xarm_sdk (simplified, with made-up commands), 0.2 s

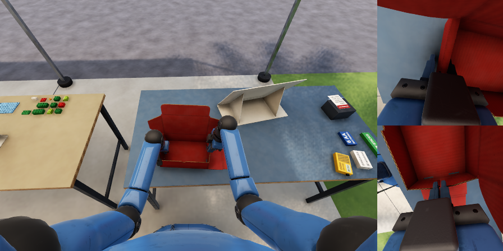R 517 -114 856, 1 21 -98, 100 -5 0, 7. L 533 143 802, 23 -1 -97, -5 -100 0, 26. Base. Head 0 54. Camera 101 0 1634, 59 0 -81, 0 -100 0
right.set_servo_cartesian([516.6, -113.6, 855.9, 179.8, -12.1, 87.1])
right.set_gripper_position(68)
left.set_servo_cartesian([532.8, 143.2, 801.7, 180.0, -13.3, -2.7])
left.set_gripper_position(237)
base.move(0.0, 0.0, 0.0)
head.move(-0.1, 54.0)

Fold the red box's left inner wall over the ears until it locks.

right.set_servo_cartesian([516.3, -113.3, 848.3, 179.9, -12.0, 87.1])
right.set_gripper_position(82)
left.set_servo_cartesian([535.4, 143.3, 807.9, 179.8, -21.3, -2.6])
left.set_gripper_position(235)
base.move(0.0, 0.1, 0.0)
head.move(0.0, 54.0)
